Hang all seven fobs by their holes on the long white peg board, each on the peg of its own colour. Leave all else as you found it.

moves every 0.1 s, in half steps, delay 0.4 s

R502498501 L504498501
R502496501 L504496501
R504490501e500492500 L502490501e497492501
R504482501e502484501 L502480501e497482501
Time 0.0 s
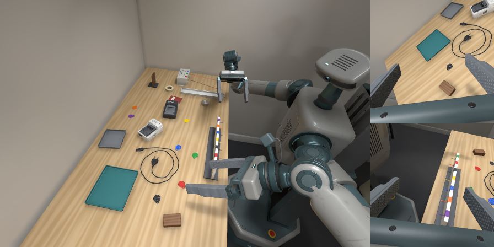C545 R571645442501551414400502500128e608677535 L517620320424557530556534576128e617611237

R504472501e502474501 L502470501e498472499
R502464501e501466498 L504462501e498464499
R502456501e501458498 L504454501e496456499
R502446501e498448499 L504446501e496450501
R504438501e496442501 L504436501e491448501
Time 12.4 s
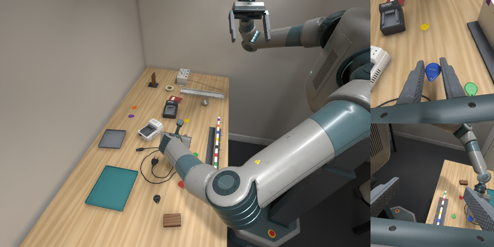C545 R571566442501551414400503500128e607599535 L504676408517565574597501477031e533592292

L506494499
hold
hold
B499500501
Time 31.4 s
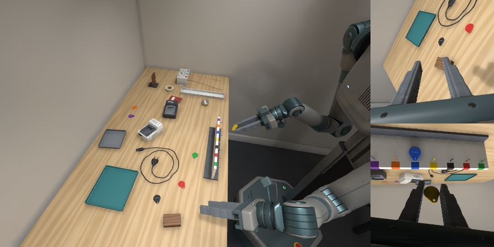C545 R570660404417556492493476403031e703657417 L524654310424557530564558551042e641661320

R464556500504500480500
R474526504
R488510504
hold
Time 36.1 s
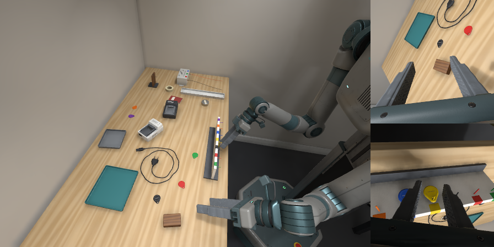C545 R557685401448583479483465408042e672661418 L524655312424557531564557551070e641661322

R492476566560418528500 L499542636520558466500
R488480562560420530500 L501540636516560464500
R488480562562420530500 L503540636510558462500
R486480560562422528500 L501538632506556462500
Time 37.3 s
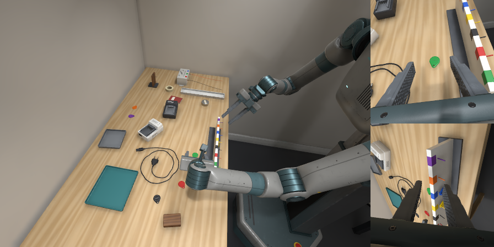C545 R562666431435574483575560473042e668644493 L521677382509563577599503486070e600645329

R486478544574432524500e484424564
R486480544576434524500
R488480542578434522500
R488480542578434522500
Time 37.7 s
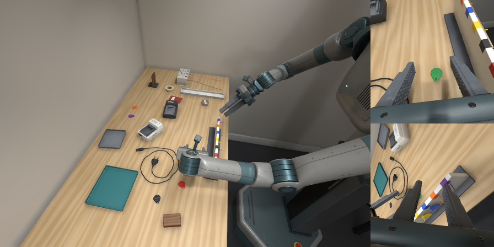C545 R559663440431570484563570534042e663629511 L521680392515564575598500480070e596642334

R488482540580436522500
R490486540580438520500
R492486538582438520500
R492486542582440518500
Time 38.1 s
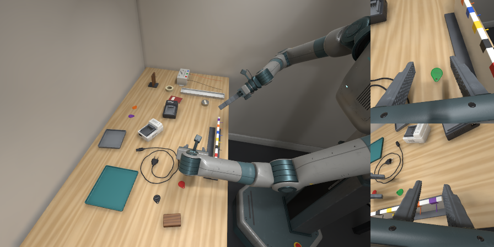C545 R556659448426566487529548583042e661616522 L521680392515564575598500480070e596642334

R492486546584440518500
R490488558582444518500
R488486570576450516500
R488486570556464510500
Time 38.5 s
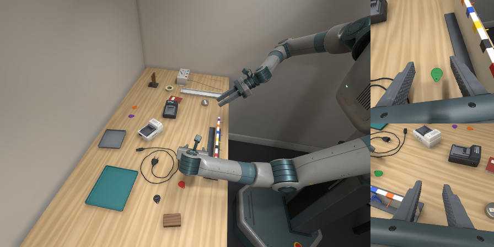C545 R554657455423563489493509599042e659604528 L521680392515564575598500480070e596642334

R490486558534478506500
R494490534
R498494514
hold
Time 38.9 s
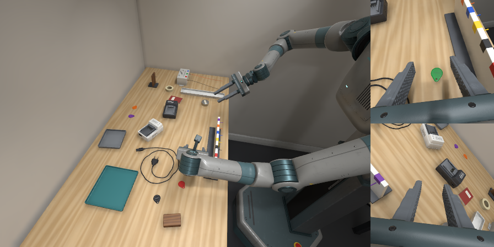C545 R552655466419558492459454578042e660594533 L521680392515564575598500480070e596642334

hold
hold
hold
hold
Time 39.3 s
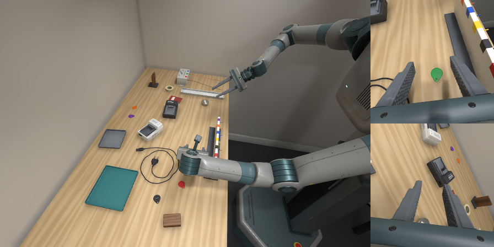C545 R550653474418557492453442566042e663588536 L521680392515564575598500480070e596642334

R502498494
hold
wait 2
L506516508500500500473
L512536518
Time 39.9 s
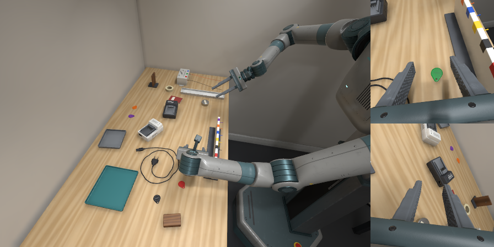C545 R550653474418557493453442567042e663588536 L521680392515564575598500480070e596642334

L514556524
L514564522
L510562516
L508556510500500500500
L504540504
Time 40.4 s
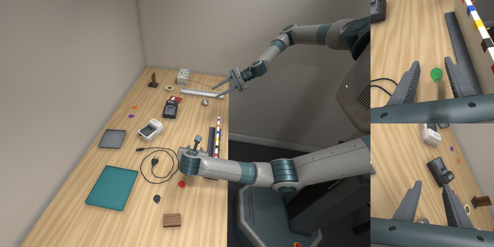C545 R550653474418557493453442567042e662589535 L521683393515564575598500480043e596642334

L502528502
L502514498
hold
hold
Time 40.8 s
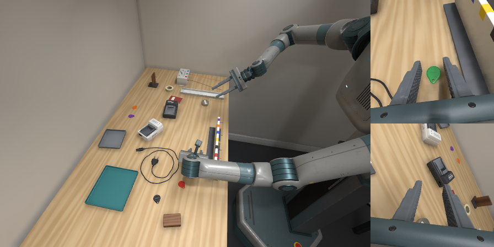C545 R550653474418557493453442567042e662589535 L523694397515564575598500480043e597643335

L502500498500498500485
hold
hold
hold
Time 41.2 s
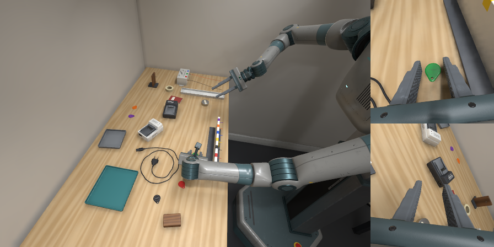C545 R550653474418557493453442567042e662589535 L523698397515564575598500480043e597642335

hold
L502500498500500500496
hold
hold
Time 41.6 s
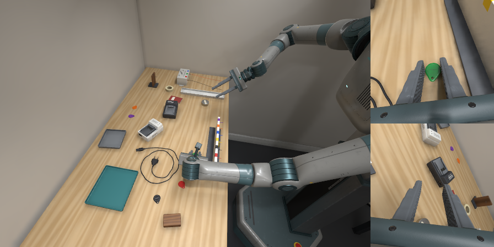C545 R550653474418557493453442567042e662589535 L523698397515564576598500481031e597642335

L502478498
L504452498
L506418496500502508500
L510400494502506516500
L516398490502510532500
L520406486502514548500
L526416482498516562500
L532422478494520570500
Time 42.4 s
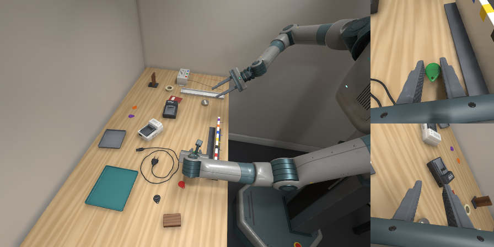C545 R550653474418557493453442567042e662589535 L523691397514565575598501481031e599644336

L540428470486524576500
L550434464480528580500
L562446454470532580500
L572462444462534580500
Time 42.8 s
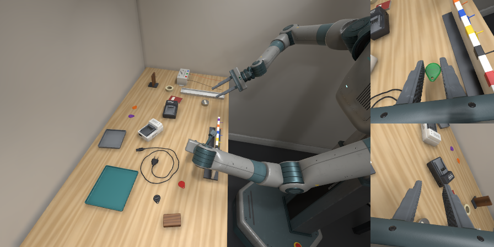C545 R550653474418557493453442567042e662589535 L526675395501567574593526474031e608649335

L580482434452536578500
L584498430446538572500
L586514426440540566500
L582528426434542558500
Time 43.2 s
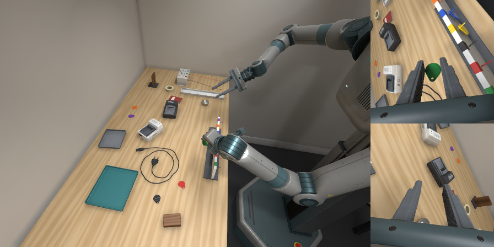C545 R550653474418557492453442567042e662589535 L534663389479572567566561456031e621656326

L572552428430544548500
L558574432428542540500
L534596446442534526500
L512604464460524516500
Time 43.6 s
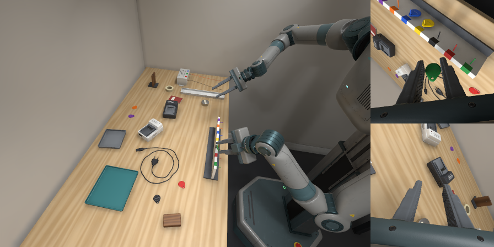C545 R550653474418557493453442567042e662589535 L549662378458576549524561425031e635660307

L494590480
L486564490492506502500
L488534494
L496514498500500500500
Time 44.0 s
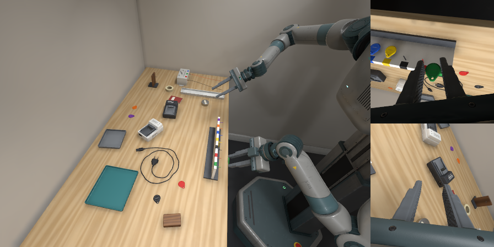C545 R550653474418557493453442567042e662589535 L559674366447580528489526404031e644658289

L500502498
hold
hold
L494492498
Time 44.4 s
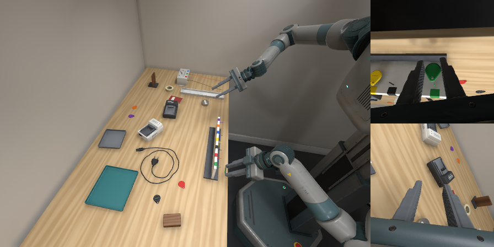C545 R550653474418557493453442567042e662589535 L558686364446581524483517403031e645657285

L486486498500500502500
L482486500
L484490500
L488496500
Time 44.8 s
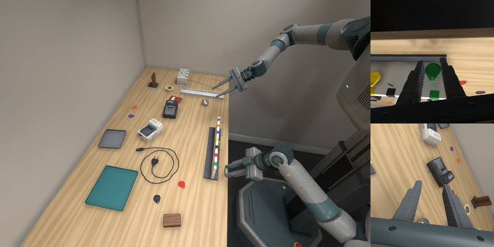C545 R550653474418557493453442567042e662589535 L557687364446581524483517403031e646657285

L490498500
L492498500
L492498500
L492500500
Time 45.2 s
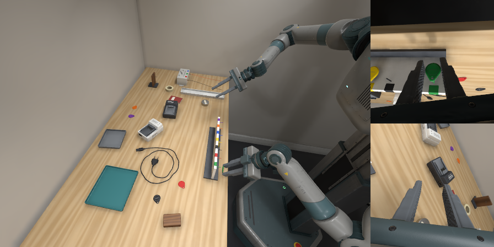C545 R550653474418557493453442567042e662589535 L554686364446581523483517403031e643657286

L492500500
L490500500
L488500500
L486500500
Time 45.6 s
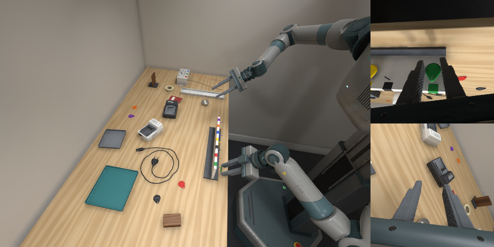C545 R550653474418557493453442567042e662589535 L553686364446581523483517403031e642657286

L488500500
L492500500
L494498500
L496498500502500502500
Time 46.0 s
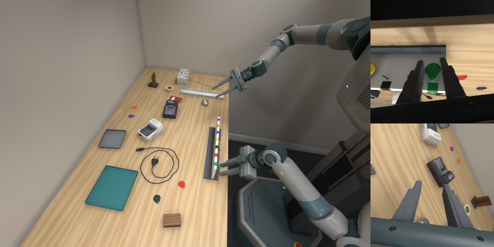C545 R550653474418557493453442567042e662589535 L551686365446581523483517403031e640657287

L498498498
hold
hold
L502498498
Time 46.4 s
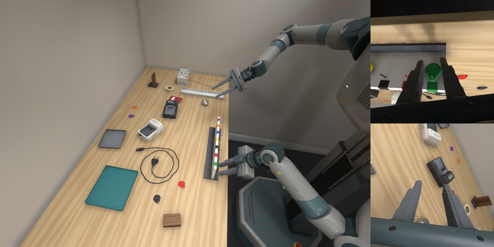C545 R550653474418557493453442567042e662589535 L549686365446581523483517403031e639657288

L502498498500500500511
hold
hold
hold
hold
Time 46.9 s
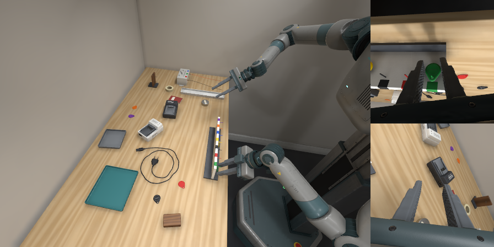C545 R550653474418557493453442567042e662589535 L548686365445580524483518403031e639657288

hold
L522486492
L542468486502498500500
L562438476510490496500e536498482
L564414472524478492528e542502490
L534402472544460484500e534506512
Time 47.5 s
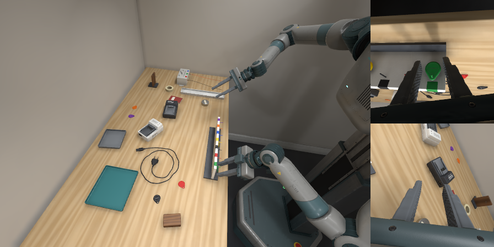C545 R550653474418557493453442567042e662589535 L548686365445580524483517403042e639657288

L494406478560446476500e520514540
L450424482570436470500e498516564
L424446484574436464500
L410466484574436458500
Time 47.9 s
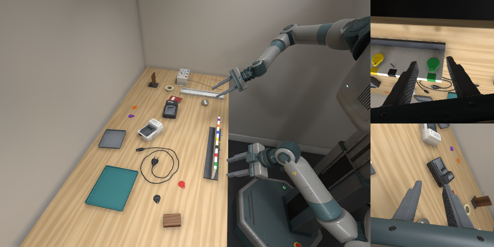C545 R550653474418557493453442567042e662589535 L558675361446579527492527404069e645657285

L406476484572438454500
L406486482570440450500
L406494482568442448500
L408508480566444442500
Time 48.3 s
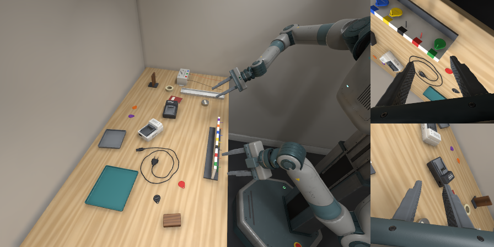C545 R550653474418557493453442567042e662589535 L550662358448575540533561428070e646659294

L410518480564446438500
L414532478560448434500
L420546476556450430500
L426562472550456432500
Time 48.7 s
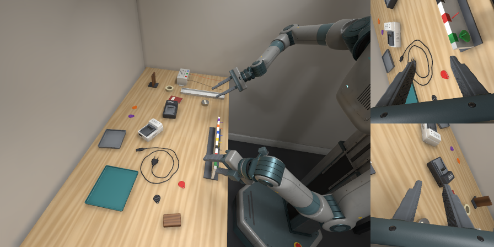C545 R550653474418557493453442567042e662589535 L535660356453571552568567470070e636660309

L432572472542462438500
L446572474526474456500
L462562480514484474500
L480540486
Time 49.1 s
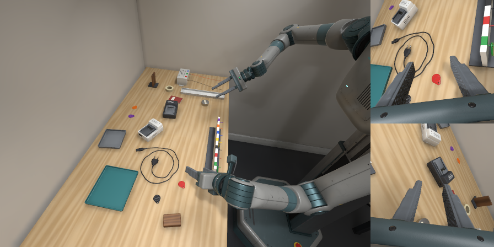C545 R550653474418557493453442567042e662589535 L517667352463565567593530522070e621656320

L492518492
hold
hold
hold
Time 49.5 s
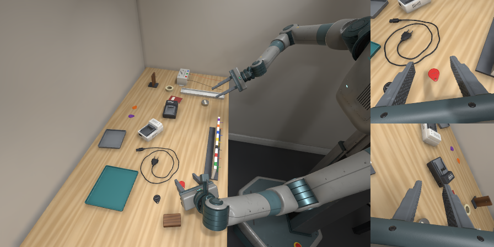C545 R550653473418557493453442567042e662589535 L508678348470561573593501538070e610651321

L496518510498500500473
L492536524
L490554532500500500500
L490562532
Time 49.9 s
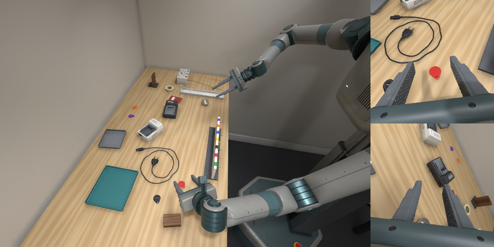C545 R550653474418557493453442567042e662589535 L507680348469561573592500539070e609651321

L492562522
L496554514
L498542504
L500528500
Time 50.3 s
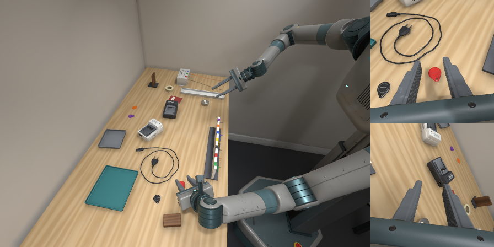C545 R550653474418557493453442567042e662589535 L505687352469562572592500539043e609651322

L500516498
hold
hold
L502502498500500500485
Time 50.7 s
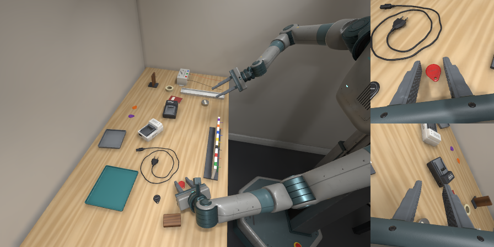C545 R550653474418557493453442567042e662589535 L504697355469562573592500539043e608650323

hold
hold
hold
hold
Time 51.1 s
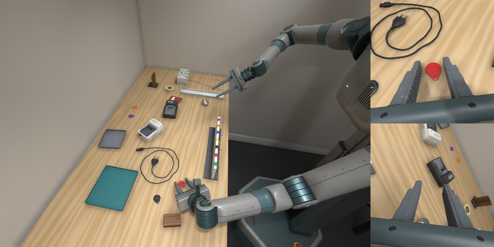C545 R550653474418557493453442567042e662589535 L504698355469561573592500539043e608650323

L502502500498500500496
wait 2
L502480500
L504452500
L508414502494504510500
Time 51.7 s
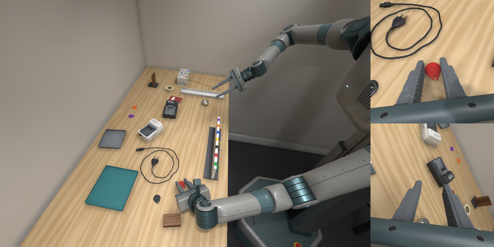C545 R550653474418557493453442567042e662589535 L504698355469561573592500539031e608650323

L518392504488508520500
L528386508476518540500
L538394512464526554500
L546408514450534566500
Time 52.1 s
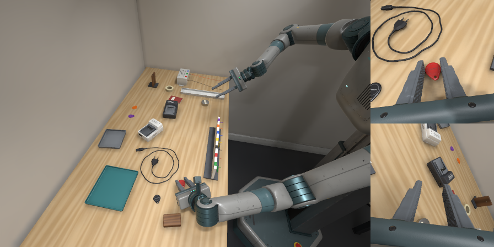C545 R550653474418557493453442567042e662589535 L504693355469562572592501539031e609651324

L554422518442538568500
L564436520436542566500
L574448522432544562500
L582464524428546556500
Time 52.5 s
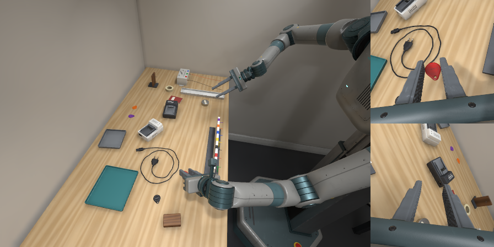C545 R550653474418557493453442567042e662589535 L509674356460565564592530526031e615653325

L588476524426548550500
L590488524422548542500
L592498524420550536500
L594506522418552528500e506498446
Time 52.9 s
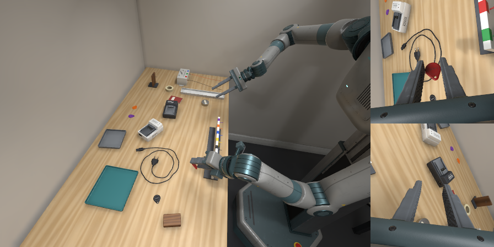C545 R550653474418557493453442567042e662589535 L520664360447570548574566484031e628658320

L594512520418554522500e490494452
L592518520416556516500e472492464
L590526520416556508500e460490480
L586542522418558502500
